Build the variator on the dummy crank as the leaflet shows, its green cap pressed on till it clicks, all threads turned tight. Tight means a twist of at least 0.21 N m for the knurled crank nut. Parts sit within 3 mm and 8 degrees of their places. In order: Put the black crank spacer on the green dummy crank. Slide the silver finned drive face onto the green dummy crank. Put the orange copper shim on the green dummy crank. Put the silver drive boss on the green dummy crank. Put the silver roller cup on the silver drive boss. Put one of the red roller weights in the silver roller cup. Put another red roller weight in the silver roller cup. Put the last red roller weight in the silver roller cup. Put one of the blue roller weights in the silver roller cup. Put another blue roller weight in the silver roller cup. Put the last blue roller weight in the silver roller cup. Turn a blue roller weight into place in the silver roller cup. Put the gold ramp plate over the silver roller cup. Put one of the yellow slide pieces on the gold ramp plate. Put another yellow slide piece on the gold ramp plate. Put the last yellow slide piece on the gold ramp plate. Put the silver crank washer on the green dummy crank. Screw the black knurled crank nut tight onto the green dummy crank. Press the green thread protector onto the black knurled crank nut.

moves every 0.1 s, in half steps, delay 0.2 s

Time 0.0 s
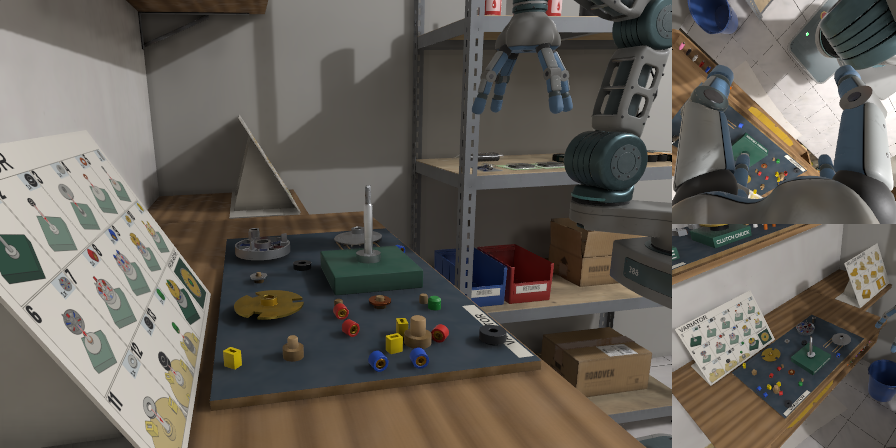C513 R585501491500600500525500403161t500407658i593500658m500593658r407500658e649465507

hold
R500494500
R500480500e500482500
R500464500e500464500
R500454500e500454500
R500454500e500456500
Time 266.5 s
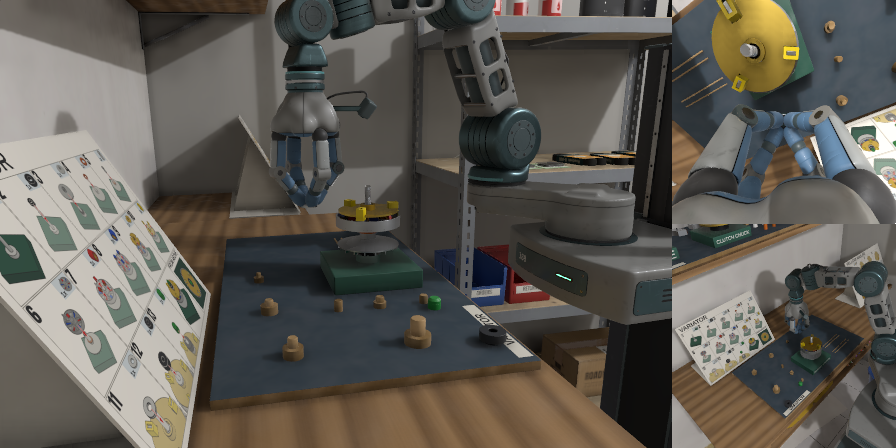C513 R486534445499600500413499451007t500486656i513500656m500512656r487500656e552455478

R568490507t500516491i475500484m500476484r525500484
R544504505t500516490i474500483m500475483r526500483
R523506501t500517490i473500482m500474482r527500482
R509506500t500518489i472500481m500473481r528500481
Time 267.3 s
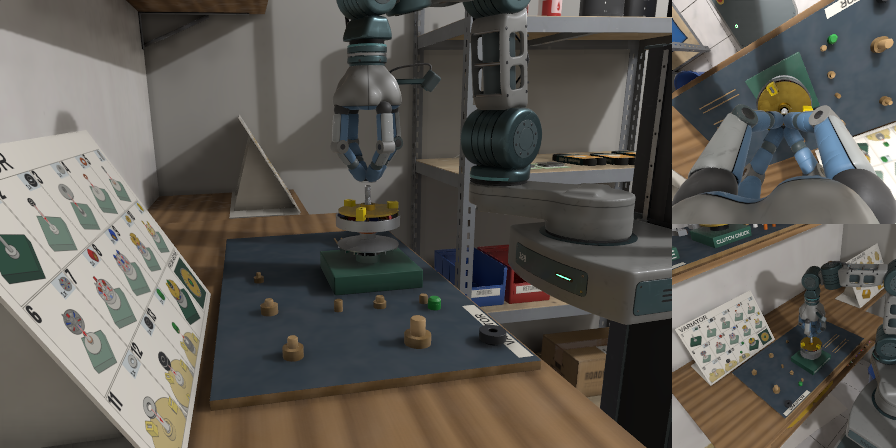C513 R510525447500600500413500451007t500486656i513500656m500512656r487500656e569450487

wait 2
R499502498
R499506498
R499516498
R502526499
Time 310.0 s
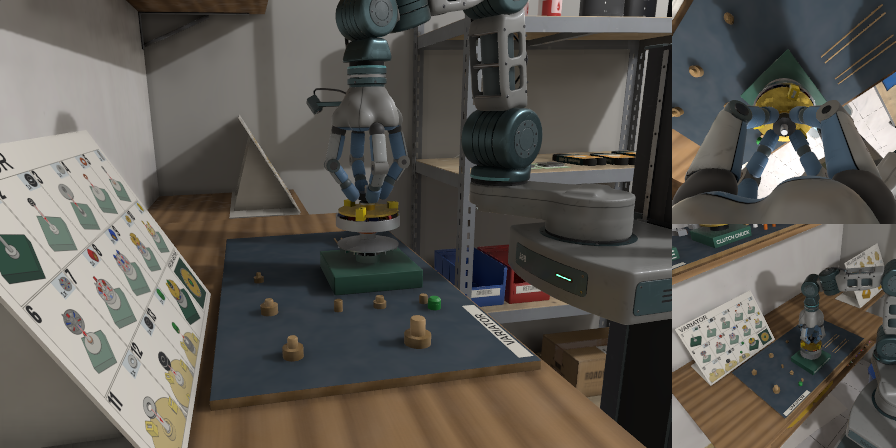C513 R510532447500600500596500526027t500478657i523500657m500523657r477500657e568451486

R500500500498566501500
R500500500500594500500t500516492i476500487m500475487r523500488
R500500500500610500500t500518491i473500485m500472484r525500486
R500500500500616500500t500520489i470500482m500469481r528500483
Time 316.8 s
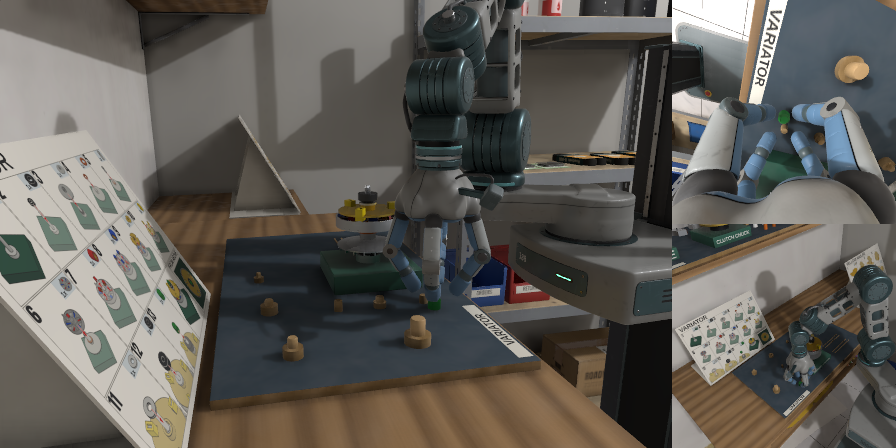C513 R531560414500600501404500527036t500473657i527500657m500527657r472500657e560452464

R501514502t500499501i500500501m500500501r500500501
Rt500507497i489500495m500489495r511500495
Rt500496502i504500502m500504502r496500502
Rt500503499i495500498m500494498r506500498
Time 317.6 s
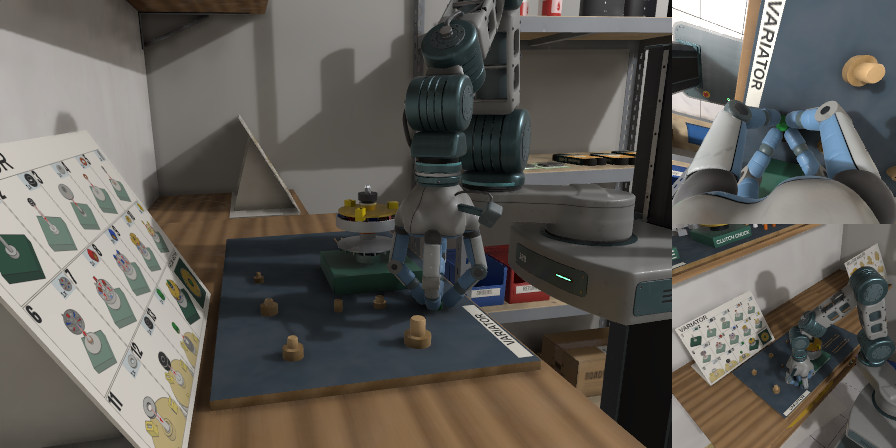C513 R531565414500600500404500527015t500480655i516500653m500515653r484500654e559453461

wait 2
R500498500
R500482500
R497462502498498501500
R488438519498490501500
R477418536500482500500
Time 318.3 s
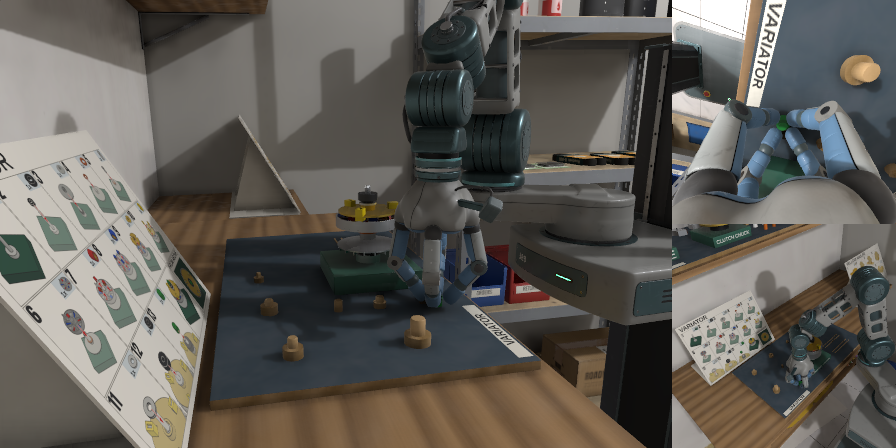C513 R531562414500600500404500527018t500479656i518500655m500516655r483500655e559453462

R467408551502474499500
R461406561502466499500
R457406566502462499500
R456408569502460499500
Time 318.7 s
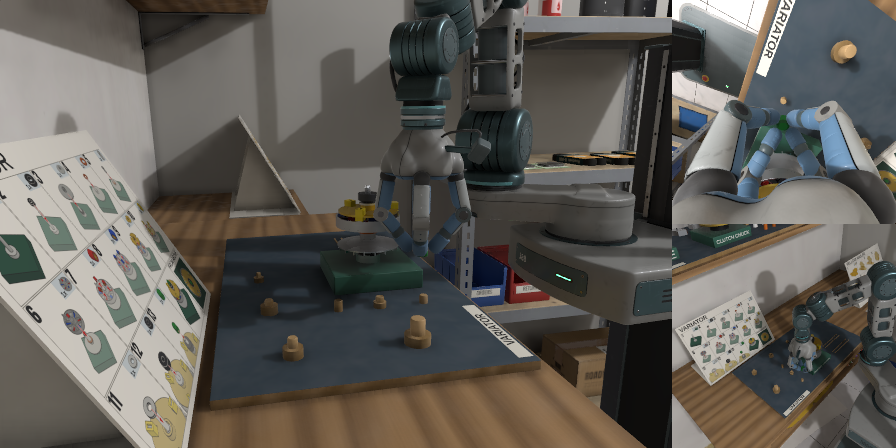C513 R527547420500600500401500515018t500479656i518500655m500516655r483500655e565451474

R454420570503462501500
R454436572503468501500e507500528
R457464566502478499500
R464490555500486500500
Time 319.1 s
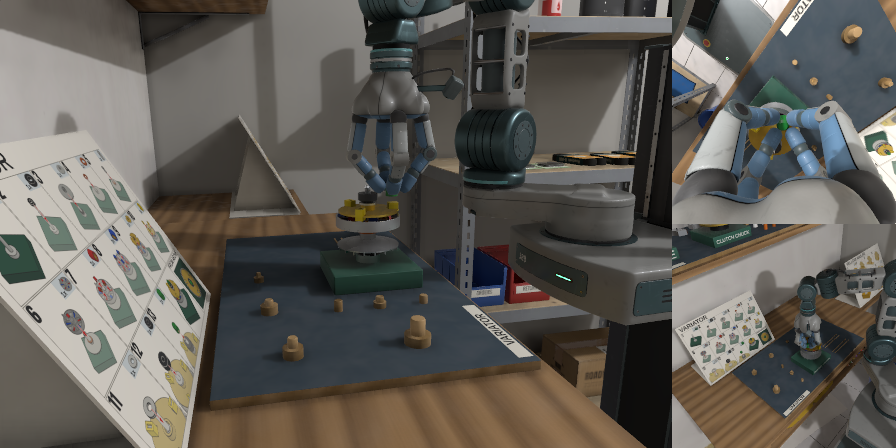C513 R516526437500600500401500484018t500479656i518500655m500516655r483500655e570450483

R477504532501492502500
R488506516
hold
R498502501
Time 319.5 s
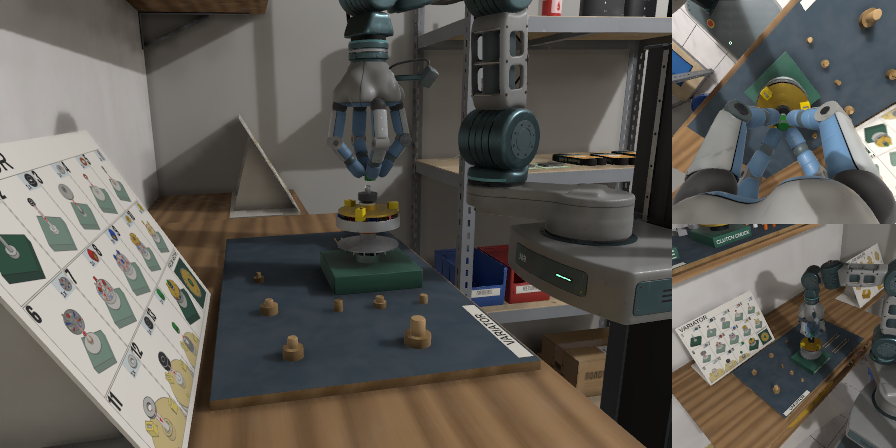C513 R510524446500600500403500474018t500479656i518500655m500516655r483500655e570450486

hold
hold
hold
hold
hold
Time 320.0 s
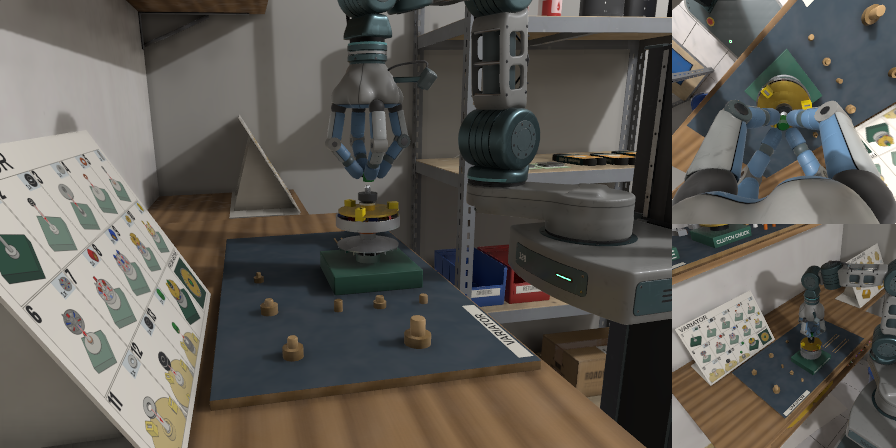C513 R509524447499600500403499475018t500479656i518500655m500516655r483500655e570450486

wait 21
R498504501
R496508500502500499500
R496512500
R497512499
R501510502
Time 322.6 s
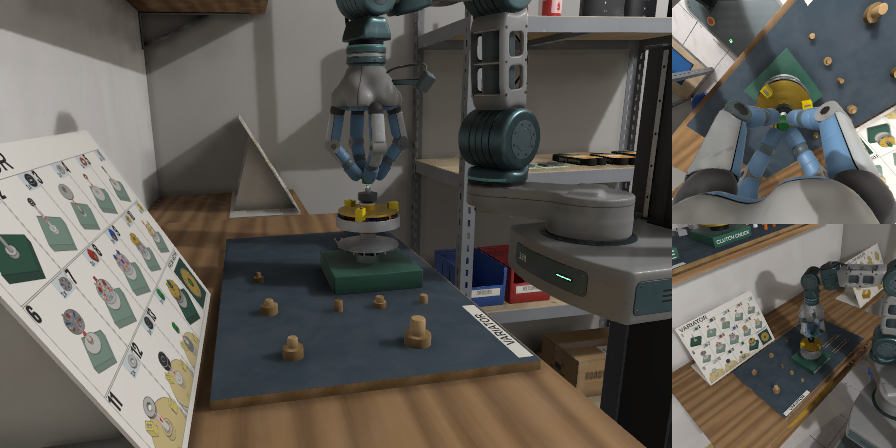C513 R509525447500600501403500475018t500479656i518500655m500516655r483500655e569450486

R501506502
R500504500
hold
Ri501500501m500501501r499500501
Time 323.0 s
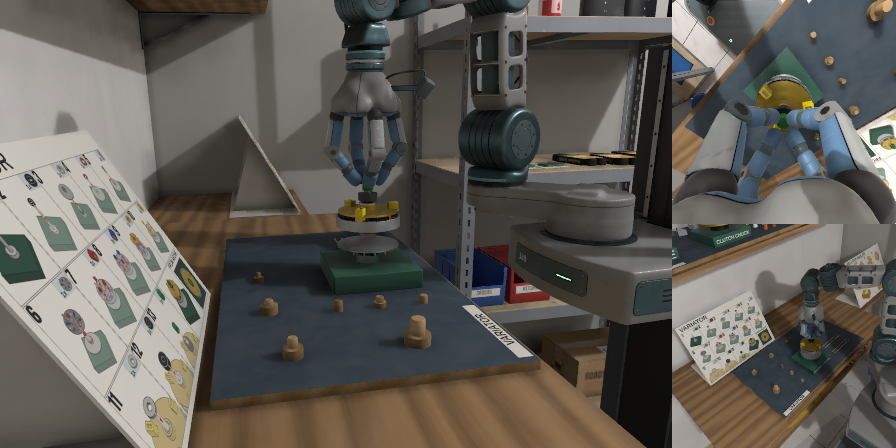C513 R509527447500600501403500475018t500479656i518500655m500516655r483500655e568450486

Rt500499501m500502501
Rt500501500i499500500m500499500r501500500
R500506500t500504498i494500497m500494497r506500497
R500512500t500508496i488500494m500488494r512500494
R500516500t500506498i490500496m500491496r509500496
R500520500t500507497i488500494m500490495r510500495
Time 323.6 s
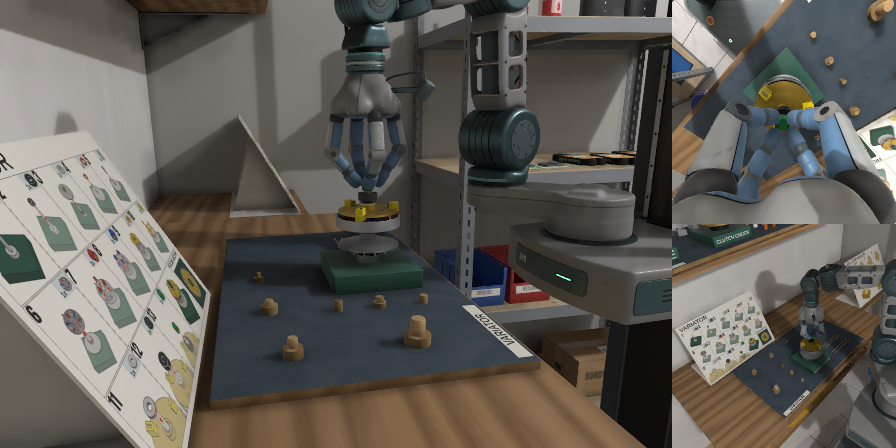C513 R509528447500600501403500475017t500480656i518500655m500516655r484500655e568450486

R500524500t500509496i485500493m500488494r513500493
R500526500t500511495i482500491m500485491r516500491
R498526501t500513494i480500489m500482489r519500489
Rt500515493i477500487m500479487r522500487
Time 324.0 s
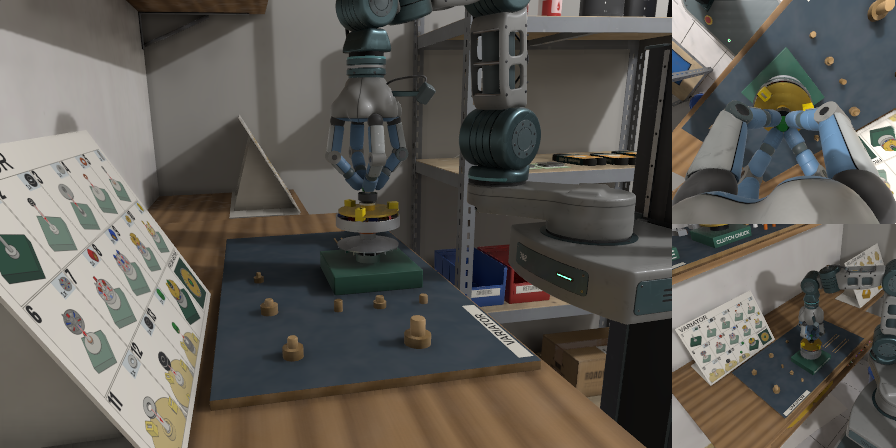C513 R509529447499600501403499475012t500482654i516500654m500513653r486500653e568450486

Rt500516492i476500485m500478486r523500486
hold
R501522502m500479486
R501516502
R501508502
R500502500
R500496500
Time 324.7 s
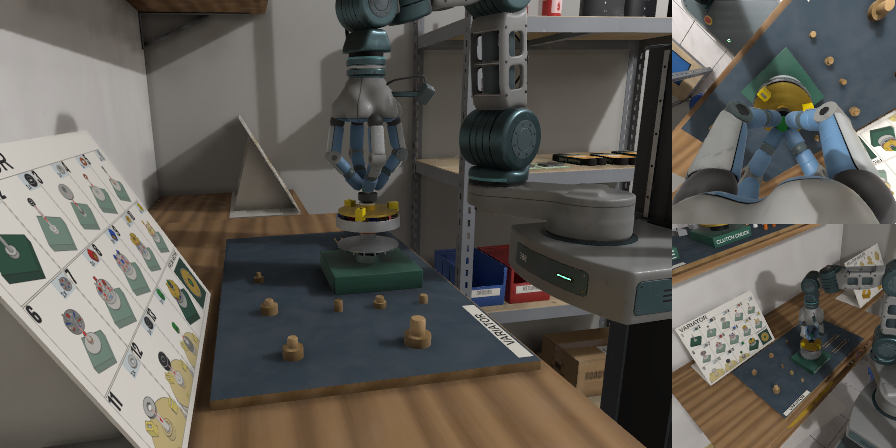C513 R509529447499600500403499475012t500482654i516500654m500512653r486500653e568450486

hold
hold
Rt500512494i481500489m500484490r517500489
Rt500504498i493500497m500494497r506500497
Rt500499500i501500500m500501500r499500500
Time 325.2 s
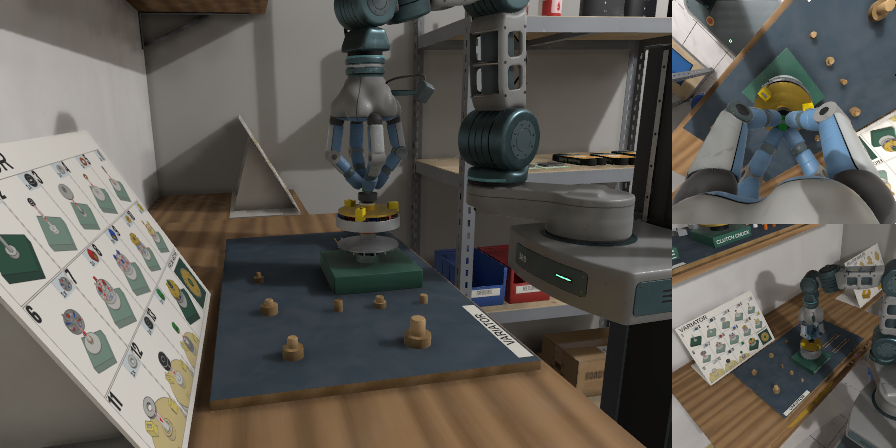C513 R509529447500600501403500475012t500482655i516500654m500512653r486500654e568451485

R500498500t500498500i502500500m500502500r498500500
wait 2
R500496500
R501480502
R501460502
R500434500499500498500t500499501i502500501m500505501r496500501
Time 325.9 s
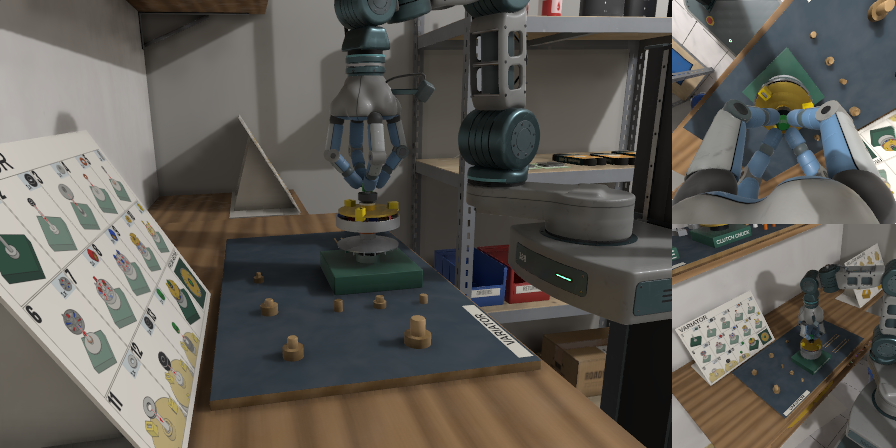C513 R509528447500600501403500475017t500479655i519500655m500515654r484500654e568450485

R498420501t500497502i504500502m500508503r494500503
R498434501t500497502i505500502m500508503r493500503
R500458500500500500500t500497501i505500502m500506503r494500502
R499480498m500504502
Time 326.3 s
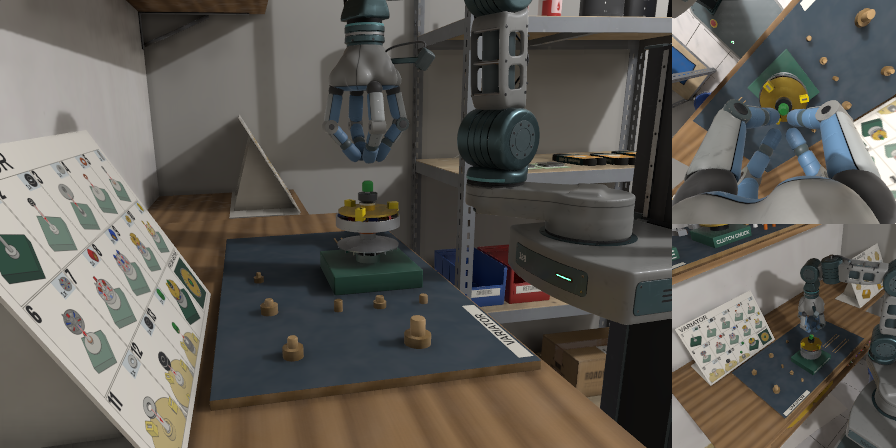C513 R509515447500600500403500475021t500478656i520500655m500518654r481500655e570450486

Rm500503501r497500501
Ri502500501
hold
hold
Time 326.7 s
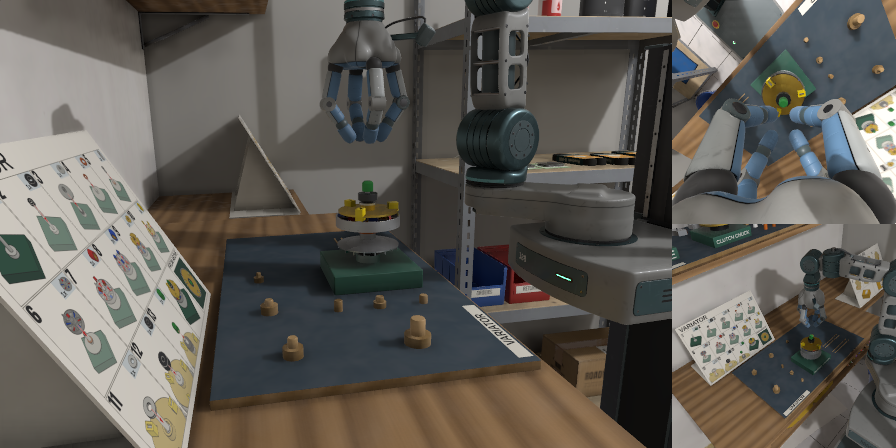C513 R509510447500600500403500475030t500475657i524500657m500524657r475500657e569450485

hold
hold
hold
hold
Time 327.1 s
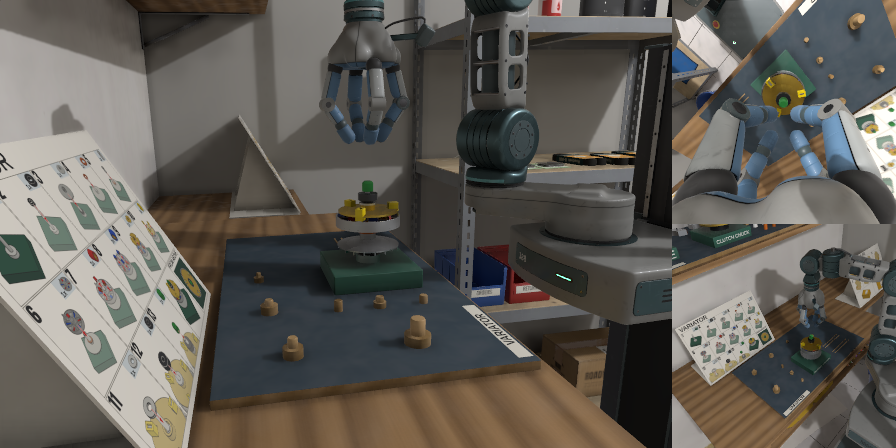C513 R509510447500600500403500475031t500475657i525500657m500525657r475500657e569450485

hold
hold
hold
hold
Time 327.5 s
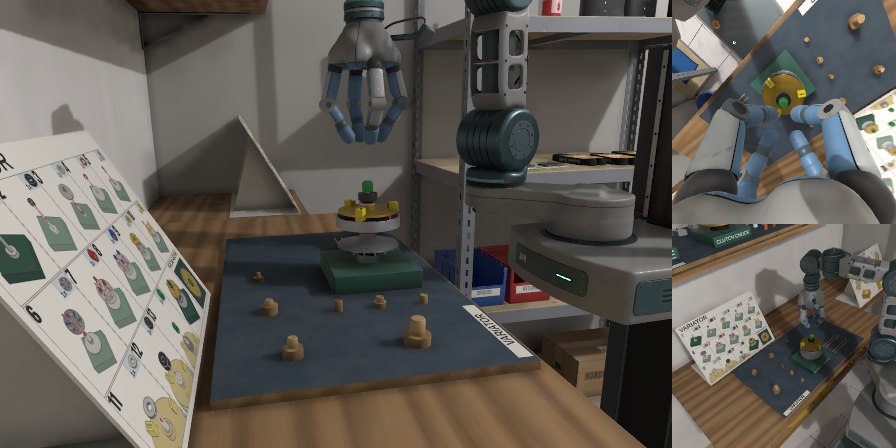C513 R509510447500600500403500475031t500475657i525500658m500525657r475500657e569450485

done
